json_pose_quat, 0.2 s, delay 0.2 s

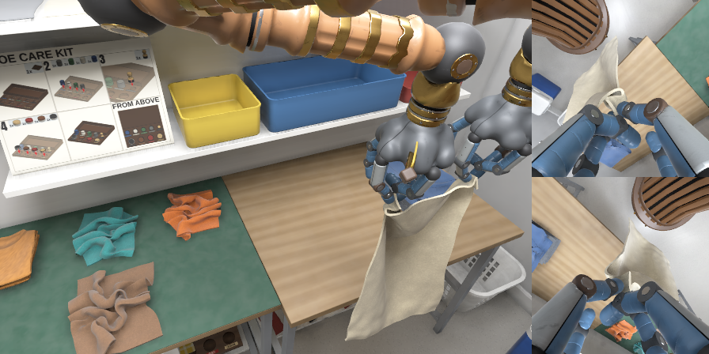R 395 -100 472, 7 0 -100, 1 100 0, 2, tips 0 -7 176, -21 0 142, -1 14 177, -72 0 179. L 396 101 471, 7 0 -100, 0 100 0, 1, tips 0 7 176, -21 0 142, 0 -14 177, -72 0 179. Base. Camera 25 507 920, 72 -27 -64, -35 -94 1
{"right": {"position": [0.395, -0.100, 0.472], "rotation": [0.036, 0.003, 0.999, -0.001], "gripper": 0.002, "thumb": [0.000, -0.007, 0.176], "index": [-0.021, 0.000, 0.142], "middle": [-0.001, 0.014, 0.177], "ring": [-0.072, 0.000, 0.179]}, "left": {"position": [0.396, 0.101, 0.471], "rotation": [0.033, 0.002, 0.999, -0.001], "gripper": 0.001, "thumb": [0.000, 0.007, 0.176], "index": [-0.021, 0.000, 0.142], "middle": [0.000, -0.014, 0.177], "ring": [-0.072, 0.000, 0.179]}, "base": [0.000, 0.000, 0.000]}

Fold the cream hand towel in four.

{"right": {"position": [0.397, -0.100, 0.434], "gripper": 0.000, "thumb": [0.000, 0.005, 0.168], "index": [-0.020, 0.000, 0.142], "middle": [0.000, 0.000, 0.170]}, "left": {"position": [0.399, 0.102, 0.434], "rotation": [0.033, 0.002, 0.999, 0.000], "gripper": 0.000, "thumb": [0.000, -0.005, 0.169], "middle": [0.000, -0.002, 0.170]}}
